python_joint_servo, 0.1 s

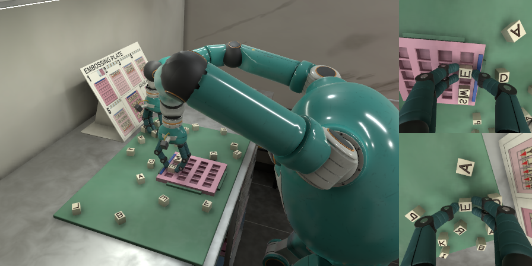R joints 116 40 -92 62 105 -80 68, 620 -104 39, 0 0 -100, 92 -39 0, 22, tips 0 -20 146, 12 19 147, -12 19 147. L joints 139 47 -120 104 -62 58 68, 469 81 46, -2 2 -100, 100 3 -2, 22, tips 0 20 145, 12 -20 147, -12 -20 147. Torso joints 418. Base. Camera 160 813 635, 25 -82 -51, -94 -33 6
right.servo_j([2.016, 0.703, -1.607, 1.088, 1.832, -1.402, 1.180])
right.gripper.move(0.022)
right.move_thumb(0.000, -0.020, 0.146)
right.move_index(0.012, 0.019, 0.147)
right.move_middle(-0.012, 0.019, 0.147)
left.servo_j([2.427, 0.825, -2.086, 1.811, -1.079, 1.005, 1.195])
left.gripper.move(0.022)
left.move_thumb(0.000, 0.020, 0.145)
left.move_index(0.012, -0.020, 0.147)
left.move_middle(-0.012, -0.020, 0.147)
torso.move(0.418)
base.move(0.000, 0.000, 0.000)

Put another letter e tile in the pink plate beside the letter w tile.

right.servo_j([2.016, 0.703, -1.607, 1.087, 1.832, -1.402, 1.179])
right.gripper.move(0.006)
right.move_thumb(0.000, -0.019, 0.145)
right.move_index(0.012, 0.014, 0.147)
right.move_middle(-0.012, 0.015, 0.147)
left.servo_j([2.427, 0.825, -2.086, 1.809, -1.079, 1.005, 1.195])
left.gripper.move(0.025)
left.move_thumb(0.000, 0.022, 0.145)
left.move_middle(-0.012, -0.020, 0.146)
